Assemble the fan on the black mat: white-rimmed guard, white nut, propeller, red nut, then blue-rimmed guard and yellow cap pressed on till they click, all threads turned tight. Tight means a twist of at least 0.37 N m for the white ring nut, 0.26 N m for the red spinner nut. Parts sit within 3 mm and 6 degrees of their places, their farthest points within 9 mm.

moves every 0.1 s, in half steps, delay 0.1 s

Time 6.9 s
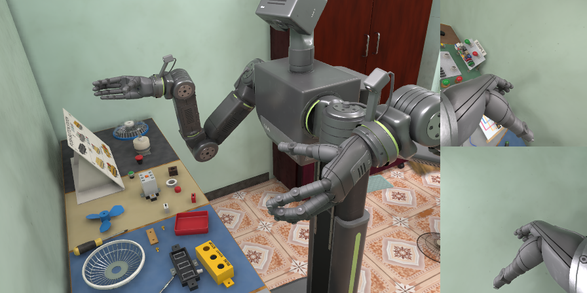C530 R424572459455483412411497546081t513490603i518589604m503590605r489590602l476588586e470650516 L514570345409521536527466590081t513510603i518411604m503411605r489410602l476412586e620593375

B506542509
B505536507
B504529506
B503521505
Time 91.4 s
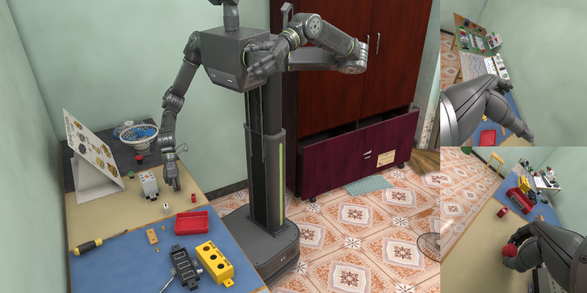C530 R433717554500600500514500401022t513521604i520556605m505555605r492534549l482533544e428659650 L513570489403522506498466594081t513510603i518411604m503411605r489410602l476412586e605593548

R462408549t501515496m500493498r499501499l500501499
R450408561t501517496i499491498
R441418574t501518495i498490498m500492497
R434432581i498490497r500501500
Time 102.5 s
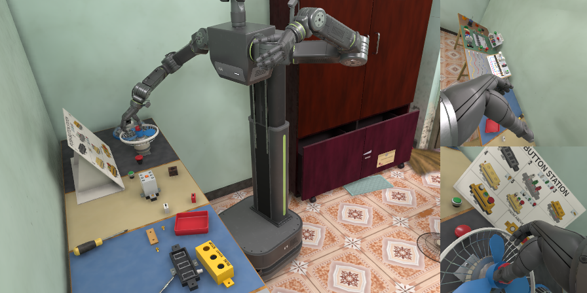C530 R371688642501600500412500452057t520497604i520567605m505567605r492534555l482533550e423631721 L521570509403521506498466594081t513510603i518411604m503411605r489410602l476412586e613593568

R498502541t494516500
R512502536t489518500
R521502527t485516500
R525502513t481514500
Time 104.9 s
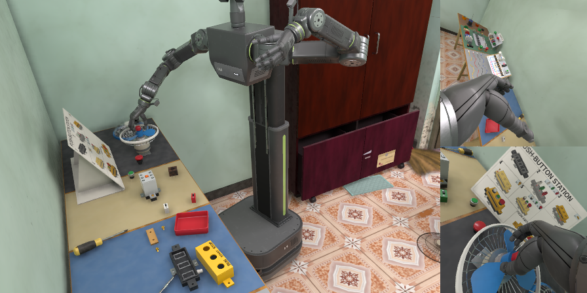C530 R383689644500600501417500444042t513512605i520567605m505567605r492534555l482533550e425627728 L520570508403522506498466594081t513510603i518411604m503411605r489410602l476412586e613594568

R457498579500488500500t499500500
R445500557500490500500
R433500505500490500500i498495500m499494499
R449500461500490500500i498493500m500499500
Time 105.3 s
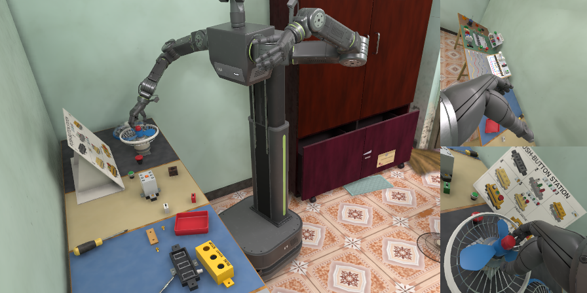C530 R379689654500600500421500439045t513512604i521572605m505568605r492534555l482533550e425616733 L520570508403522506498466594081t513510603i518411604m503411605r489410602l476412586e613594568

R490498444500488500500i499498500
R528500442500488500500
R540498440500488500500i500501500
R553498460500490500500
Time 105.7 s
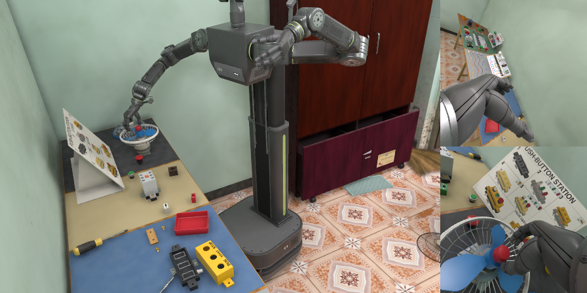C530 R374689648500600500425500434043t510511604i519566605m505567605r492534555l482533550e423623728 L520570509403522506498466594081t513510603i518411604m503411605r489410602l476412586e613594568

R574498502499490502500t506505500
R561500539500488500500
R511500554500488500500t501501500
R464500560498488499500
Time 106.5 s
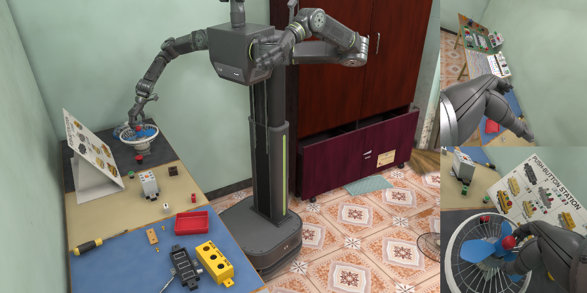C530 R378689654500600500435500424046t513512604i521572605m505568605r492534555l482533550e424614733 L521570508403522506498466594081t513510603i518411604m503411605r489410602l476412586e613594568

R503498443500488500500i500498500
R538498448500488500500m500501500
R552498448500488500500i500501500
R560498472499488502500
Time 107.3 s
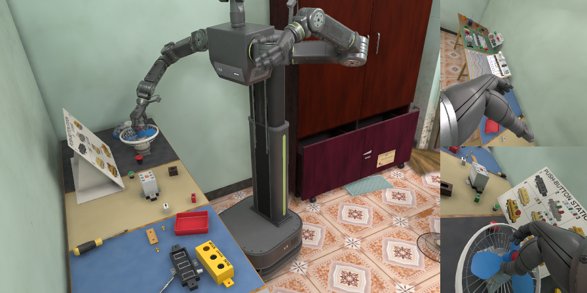C530 R385689647499600500445500416043t513512604i520567605m505567605r492534555l482533550e424618731 L520570509403522506498466594081t513510603i518411604m503411605r489410602l476412586e613594568

R431500553501488498500
R429500530500490500500m498494500
R437500479500490500500m499493500
R469500445500488500500i499493500m500498500
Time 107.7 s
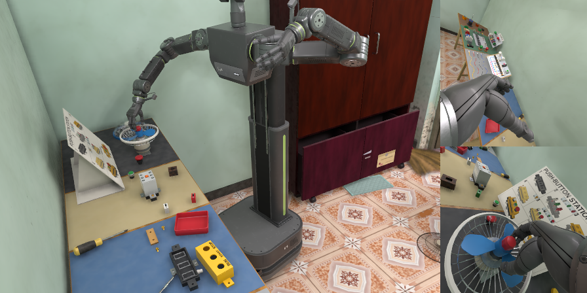C530 R376689654500600500452500412045t513512604i521572606m505568605r492534555l482533550e423614732 L521570508403522506498466594081t513510603i518411604m503411605r489410602l476412586e613594568

R513498446500488500500i500498500
R538496467499490502500m500501500
R534496488i500501500m500501500
R520498498
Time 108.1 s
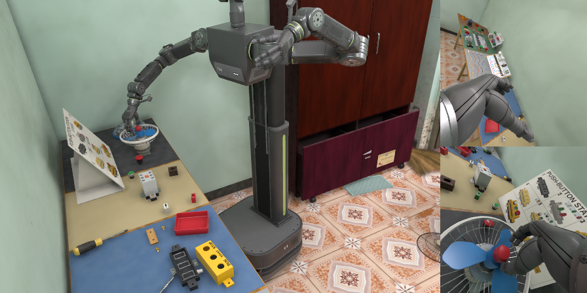C530 R375689646500600500457500410042t511511604i520566606m505566605r492534555l482533550e421621727 L520570509403522506498466594081t513510603i518411604m503411605r489410602l476412586e613594568

Rt504502500
R504500500t505502500
Rt504503500
hold
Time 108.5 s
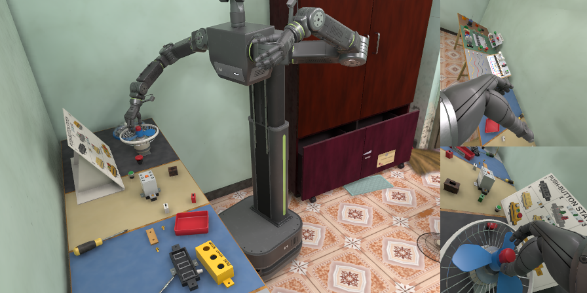C530 R377689646500600500458500409044t512510604i520567606m505567605r492534555l482533550e421620728 L520570509403522506498466594081t513510603i518411604m503411605r489410602l476412586e613594568

Rt502503500
R511498490500498500500
R529498473500494500500t502504500
R546500487500492500500
R561500531500490500500t501505500
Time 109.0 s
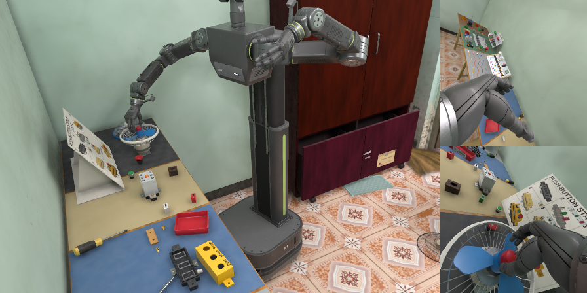C530 R378689645500600500460500409045t513509604i520567606m505567605r492534555l482533550e421621727 L520570509403522506498466594081t513510603i518411604m503411605r489410602l476412586e613594568

R538500560500488500500t499501500
R489498555500488500500t498499500
R445498541500488500500
R422498538500488500500t499498500
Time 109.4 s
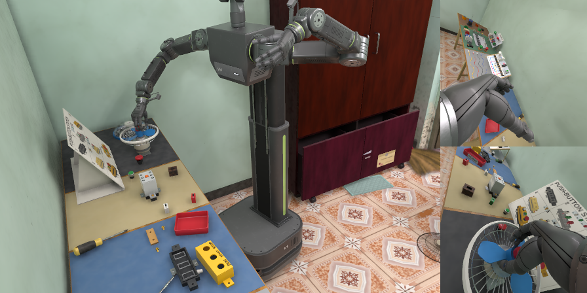C530 R384689650500600500465500406041t514513604i520567606m505567605r492534555l482533550e423614732 L521570509403521506498466594081t513510603i518411604m503411605r489410602l476412586e613594568

R424500516500490500500
R442500465500490500500i498496500m499493499e480546454
R482502439500490500500i498493500m500498500
R525498449500488500500i499498500
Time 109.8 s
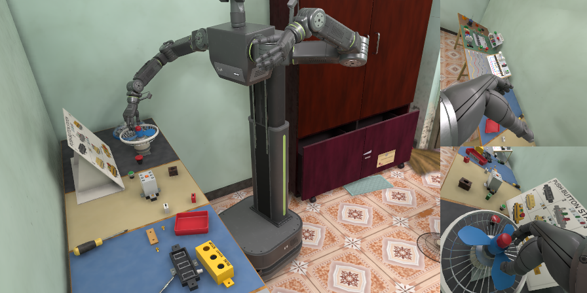C530 R373689652500600500472500404043t513512604i520568606m505567605r492534555l482533550e421618728 L521570509403522506498466594081t513510603i518411604m503411605r489410602l476412586e613594568

R555498469502488501500m500501500
R568498475500488500500i500501500
R568498498500488500500
R559498545500488500500t505505500
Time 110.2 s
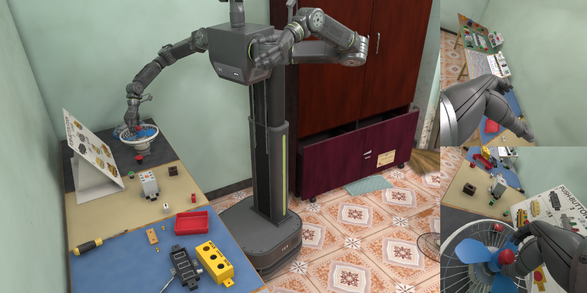C530 R379689645500600501478501402047t509507604i519566606m505567605r492534555l482533550e420621726 L520570509403522506498466594081t513510603i518411604m503411605r489410602l476412586e613593568

R526500567500488500500
R478500550500490500500t500501500
R438500527498490499500
R415500522498488499500
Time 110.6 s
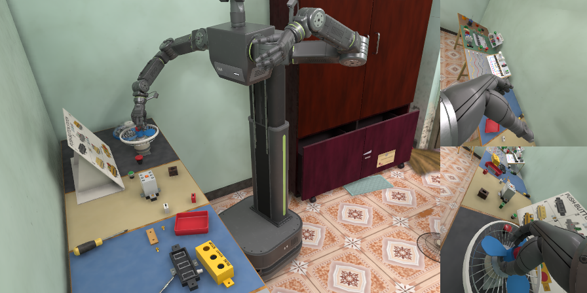C530 R384689651500600500485500401043t513512604i520567606m505567605r492534555l482533550e422615731 L521570509403521506498466594081t513510603i518411604m503411605r489410602l476412586e613593568

R422498500500488500500m498495500
R451500455500490500500m499494499
R494500435500490500500i499493500m500498500
R535500456501490503500i500498500
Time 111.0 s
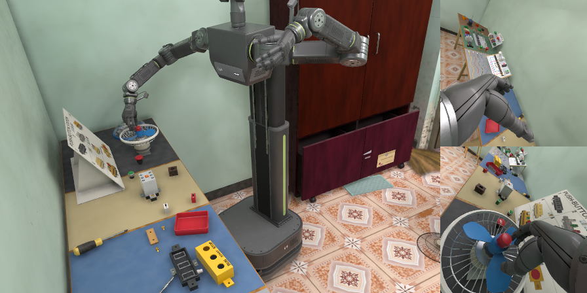C530 R372689651501600500492500400043t512512604i520568606m505567605r492534555l482533550e420622725 L521570509403522506498466594081t513510603i518411604m503411605r489410602l476412586e613593568

R561496482501488503500m500501500
R573498489499488502500i500501500
R566498511498488499500
R551500554498488499500t505505500
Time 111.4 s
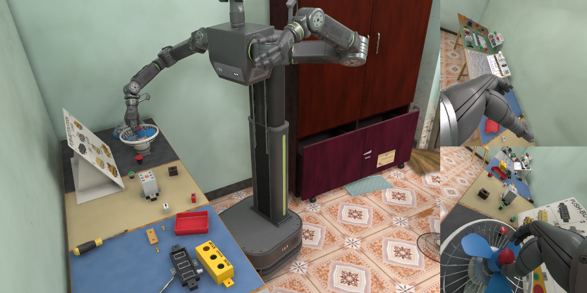C530 R379689645499600500498500400047t509507604i520566606m505567605r492534555l482533550e420623724 L520570509403522506498466594081t513510603i518411604m503411605r489410602l476412586e613594568

R513500570500488500500
R468498543500488500500t501501500
R432498514501488498500
R412500504501490498500
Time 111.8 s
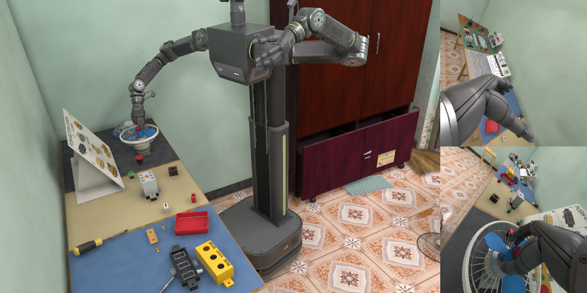C530 R383689653499600500506500400043t513512604i520567606m505567605r492534555l482533550e422618729 L521570509403522506498466594081t513510603i518411604m503411605r489410602l476412586e613593568

R434500499500490500500m498496500
R492502483500490500500m499494499e490508482
R532502475500492500500i498492499m500498500
R538500481i499494499
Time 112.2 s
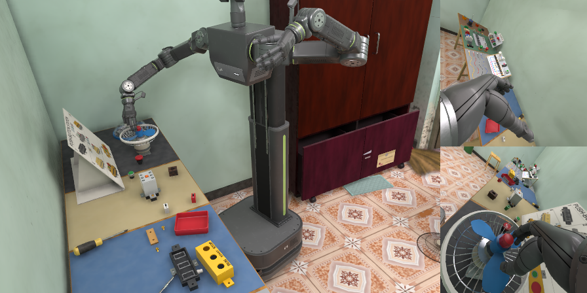C530 R374689651500600500512500401044t513512604i520570606m505567605r492534555l482533550e419624723 L520570508403522506498466594081t513510603i518411604m503411605r489410602l476412586e613593568

Ri500498500
R510498495i500501500
Rt500502500i500499500m500499500
Rt500507500i500496500m500496500r500500499l500500499
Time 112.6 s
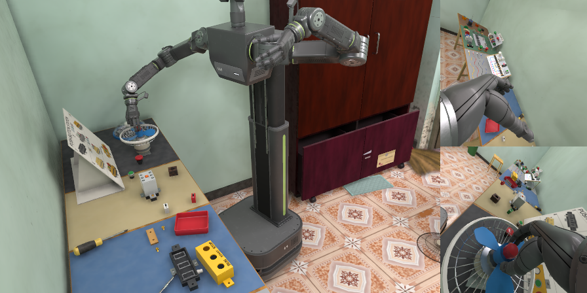C530 R378689649500600500514500401042t513512604i520566605m505567605r492534555l482533550e419623723 L521570509403522506498466594081t513510603i518411604m503411605r489410602l476412586e613593568

Rt500503500i500499500m500499500r500501500l501500500
Rt500510499i500495500m500495499r500500499l500500499
Rt499499500i501500500m500499500r500500501l500500501
Rt499503500i500496500m500495500
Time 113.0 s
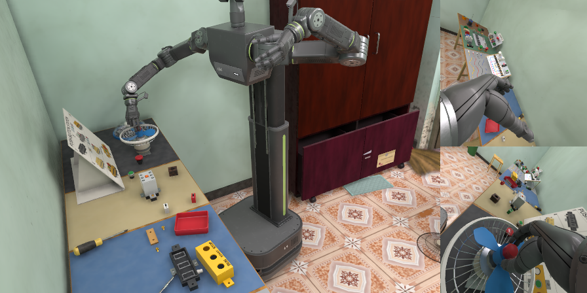C530 R378690649500600500514500401034t513517604i520563605m505564605r492534555l482533550e419623723 L520570509403522506498466594081t513510603i518411604m503411605r489410602l476412586e613593568

Rt500503500i500496500m500496500
Rt500504500m500495500
Rt500504500i500496500m500495500
Rt500499500i500496500m500496500
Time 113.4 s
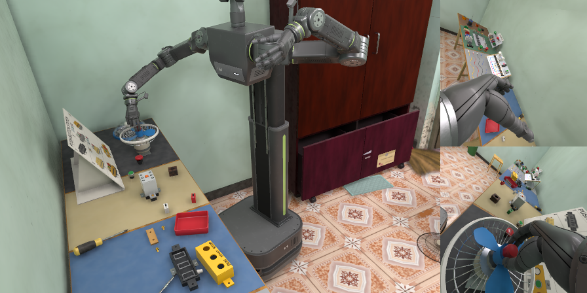C530 R378690649500600500514500401026t513520604i520558605m505559605r492534556l482533551e419623723 L520570509403522506498466594081t513510603i518411604m503411605r489410602l476412586e613593568

Ri500498500m500501500
Rt501514497i499495499m500494498r500500499l500500499
Rt503528490i498488496m499487495r500500497l501500498
Rt504537483i498482493m499482492
Rt502528489i498486495m500486494l501500498
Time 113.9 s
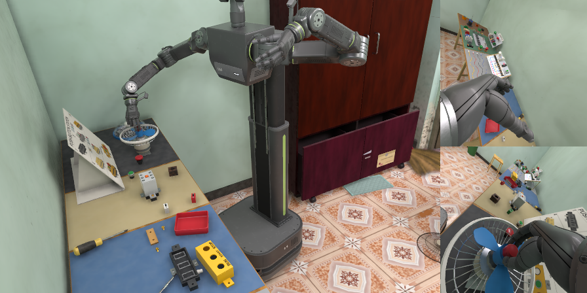C530 R378690649500600500514500401021t513522604i520556605m505557605r492534555l482533550e419623723 L520570509403522506498466594081t513510603i518411604m503411605r489410602l476412586e613593568

Rt501523491i498488496m500488495r500500498l501500498
Rr500500498
Rr500500498l500500498
Rt502527489i498487496m500486494r500500498l500500498
Rt502530486i498485495m500484493r500500498l500500498
Rt503533484i498483494m500483492r500500498l500500498
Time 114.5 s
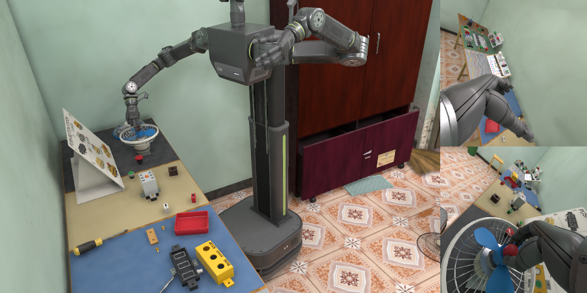C530 R379690649500600500514500401020t513523604i520556605m505556605r492533550l482533546e419623723 L521570509403522506498466594081t513510603i518411604m503411605r489410602l476412586e613593568

R499498502500502500500r500500498
R500498500500518500500r500501498
R500498500500536500500l500501499
R502498501500542500500
R499498502499540502500
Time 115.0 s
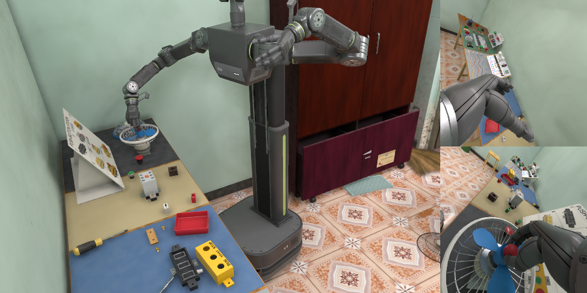C530 R379690649500600500506500400019t513524604i521555605m505557605r492534548l482533544e420622725 L521570509403522506498466594081t513510603i518411604m503411605r489410602l476412586e613593568

R499498502499534502500i497485494m499482492r499501499l500501499
R499498502500532500500
R497498501500532500500
R497498501500530500500t509533484m499481491r500501499
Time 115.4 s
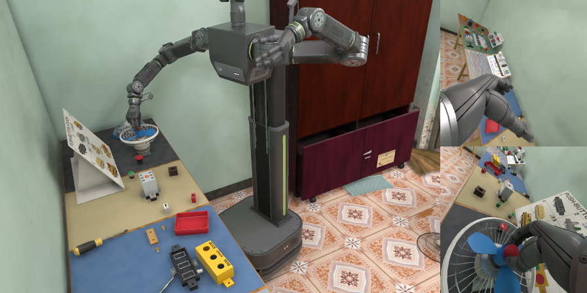C530 R379690649500600500485500401019t508524604i521554604m506558605r491535547l482535543e421619727 L521570509403522506498466594081t513510603i518411604m503411605r489410602l476412586e613593568

R497498501500526500500
R499498502500518500500t511533484
R499498502500514500500
R499498502500512500500t513533484m496480491
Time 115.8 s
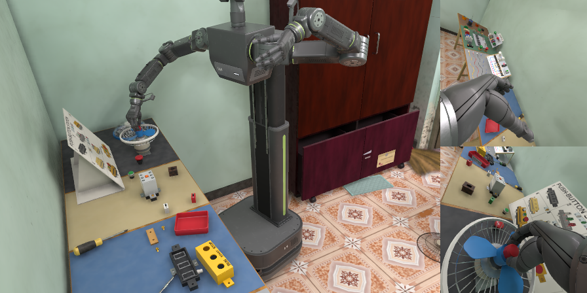C530 R379690648500600500471500404019t507524603i521553604m508558605r492536547l482535543e421618728 L521570509403522506498466594081t513510603i518411604m503411605r489410602l476412586e613593568

R498498503500512500500
R498498503500512500500
R496498502500518500500t514533483i496485494
R496498502500524500500
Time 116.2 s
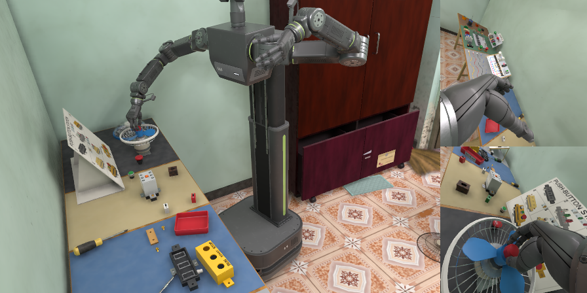C530 R379690648500600500465500406018t508524603i521554604m503557605r492536547l482535543e421617729 L521570509403522506498466594081t513510603i518411604m503411605r489410602l476412586e613593568

R499498502499522502500
R499498502499518502500
R498498503500514500500
R498498503500514500500
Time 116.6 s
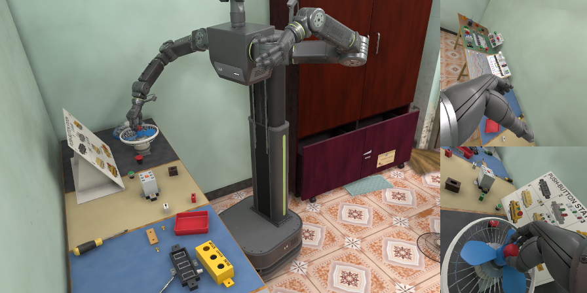C530 R379690648500600500455500411018t509524603i521554604m503556605r492536547l482535543e422617729 L521570509403522506498466594081t513510603i518411604m503411605r489410602l476412586e613593568

R498498503500512500500t514533483i496484494
R500500500500498500500
hold
hold
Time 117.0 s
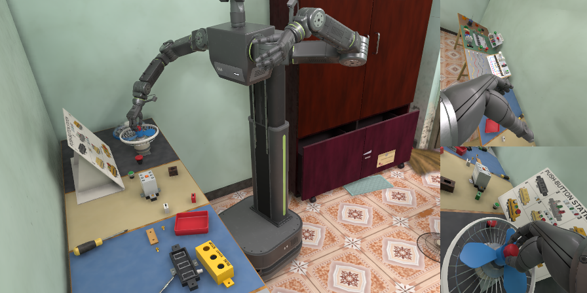C530 R379690648500600500451500413018t510524604i520554605m503556605r492536547l482535543e422617730 L521570509403522506498466594081t513510603i518411604m503411605r489410602l476412586e613593568

hold
hold
R499500502500512500500
R501500503500522500500
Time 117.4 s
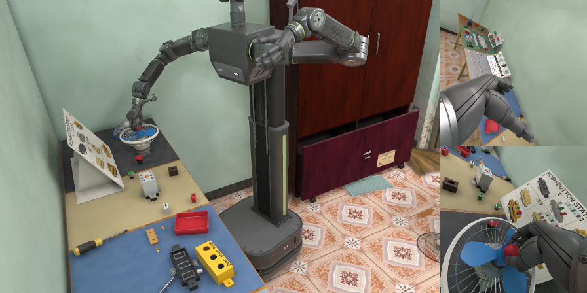C530 R379690648500600500454500411019t511524604i520554605m503556605r492536547l482535543e422617729 L521570509403522506498466594081t513510603i518411604m503411605r489410602l476412586e613593568

R501500503500522500500
hold
hold
hold
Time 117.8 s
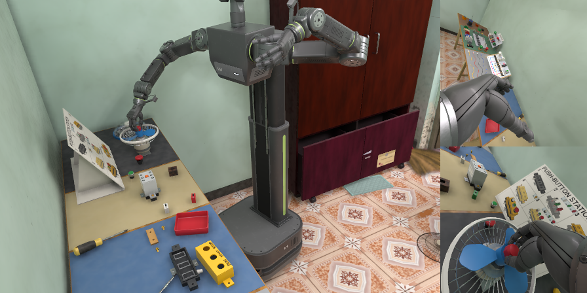C530 R379690648500600500446500416019t511524604i520554605m503556605r492536547l482535543e422617730 L521570509403522506498466594081t513510603i518411604m503411605r489410602l476412586e613593568

hold
R499498502500494500500t511526489i498487495m501486494
R497498501500486500500t504509498i499496499m501495499
R497498501500486500500t500499500i500501500m500501500
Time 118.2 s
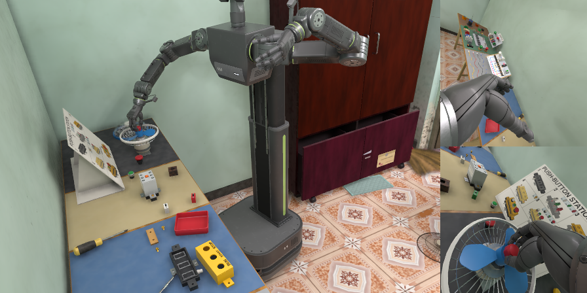C530 R379690648500600500447500415019t511524604i520554605m502557605r492536547l482535543e422617730 L521570509403522506498466594081t513510603i518411604m503411605r489410602l476412586e613593568

Rt500499500
R499498502t500499500i500502500m500502500
Rt500499500i500502500m500502500
Rt500494500i500506500m500506500r500499501l500500501
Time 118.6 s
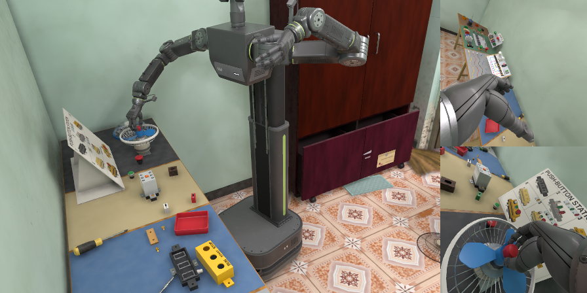C530 R379690648500600500452500412024t511521604i521557605m503558605r492536547l482535543e422617729 L520570509403522506498466594081t513510603i518411604m503411605r489410602l476412586e613593568

Rt501493500i499507500m501505500r500498503
Rt502495500i499505500m502503500r500499505l500498504
Rt502499500i500501500r500499504l500499503
R502496501t501499500i500501500m502502500l501499505
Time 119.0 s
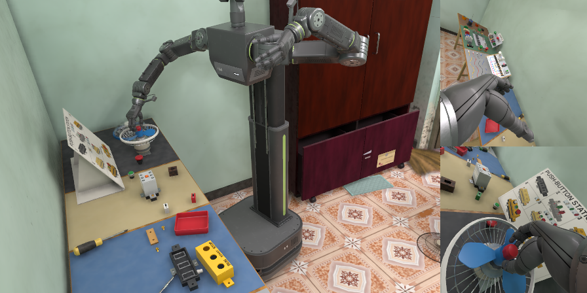C530 R378689648500600500452500413036t512515604i520563605m504563605r492534550l482534545e422617730 L520570509403522506498466594081t513510603i518411604m503411605r489410602l476412586e613593568

R502490501r500501503
R500478504r500501503l501499503
R497464508500502500500l500500501
R493454519500508500500t500494500i500506500m500505500l500500501
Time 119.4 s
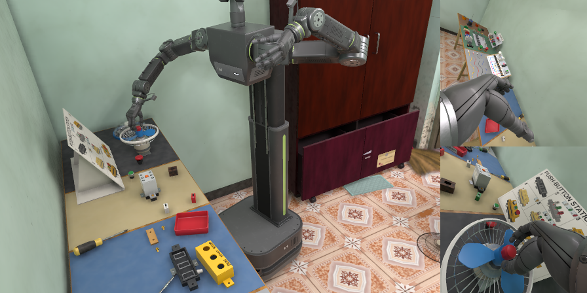C530 R378687649500600500452500413037t512514604i520564605m505565605r492535554l482533549e422616730 L520570509403522506498466594081t513510603i518411604m503411605r489410602l476412586e613593568

R484454537500516500500t500489500i500511500m500510500r500499501
R473468561500526500500t500487500i500513500m500512500
R462488582500534500500t500491500
R455506597500542500500i500504500
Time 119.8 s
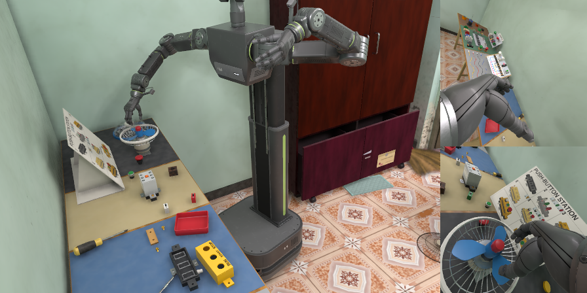C530 R375681655500600500443500418059t512504604i520576605m505575605r492534555l482533550e422609733 L520570509403522506498466594081t513510603i518411604m503411605r489410602l476412586e613593568

R451520604500546500500
R449526607500546500500
R449530607502546501500
R448532604502546501500
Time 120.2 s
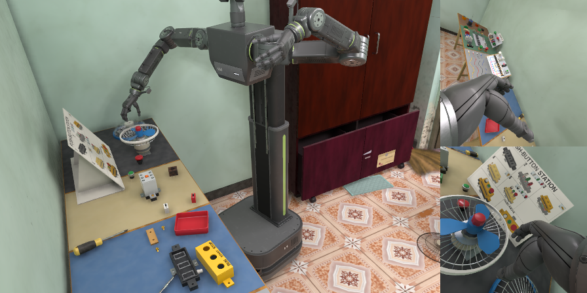C530 R367684672500600499424500435064t512501604i520578605m505578605r492534555l482533550e424601736 L520570509403522506498466594081t513510603i518411604m503411605r489410602l476412586e613593568

R450532605502548501500
R450532605500548500500
R449532607500548500500
R449532603502546501500
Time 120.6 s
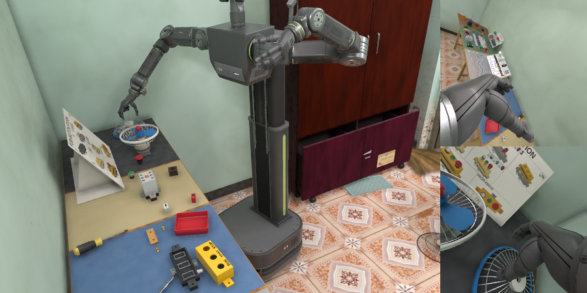C530 R358690690500600499409500458064t512501604i520578605m505578605r492534555l482533550e425599737 L520570509403522506498466594081t513510603i518411604m503411605r489410602l476412586e613593568

R453530596502544501500
R461524580502536501500
R472518558502526501500
R482510536502516501500
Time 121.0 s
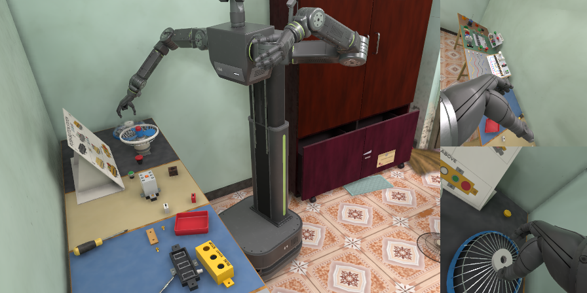C530 R351694705500600500402500481064t512501604i520578605m505578605r492534555l482533550e425603736 L520570509403522506498466594081t513510603i518411604m503411605r489410602l476412586e613593568

hold
R496500507500504500500
hold
hold
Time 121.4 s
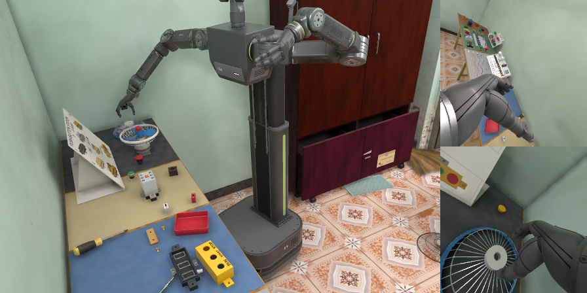C530 R349695708500600500401500486064t512501604i520578605m505578605r492534555l482533550e425604736 L520570509403522506498466594081t513510603i518411604m503411605r489410602l476412586e613593568

hold
R503510499
R503520499
R504536498
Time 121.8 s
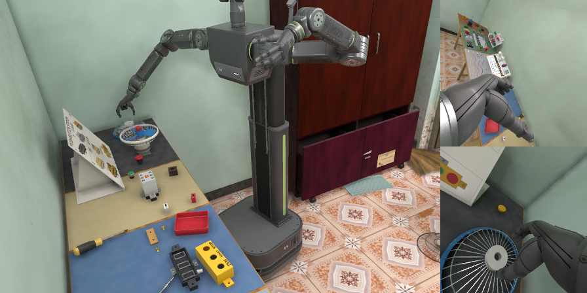C530 R349696708500600500401500486064t512501604i520578605m505578605r492534555l482533550e425605736 L520570509403522506498466594081t513510603i518411604m503411605r489410602l476412586e613593568

R501546498
R502548497
R501544498
R502534501
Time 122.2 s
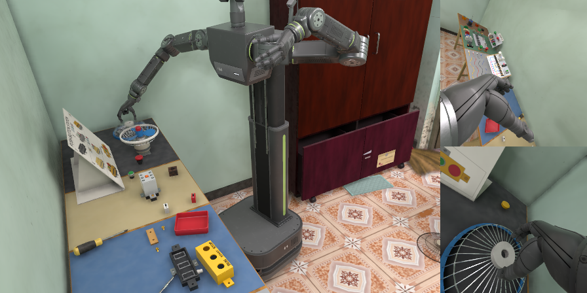C530 R349704708500600500401500486064t512501604i520578605m505578605r492534555l482533550e425611735 L520570509403522506498466594081t513510603i518411604m503411605r489410602l476412586e613593568

R502526501
hold
hold
R500500500
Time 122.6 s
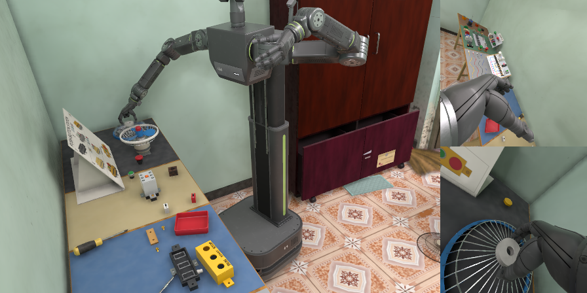C530 R349708708500600500401500486064t512501604i520578605m505578605r492534555l482533550e425616733 L520570509403522506498466594081t513510603i518411604m503411605r489410602l476412586e613593568

Rt500504500i500496500m500497500
Rt500506500i500494500m500495500
Rt500506500i500494500m500495500
Rt500506500i500494500m500495500
Rt500505500i500494500m500495500
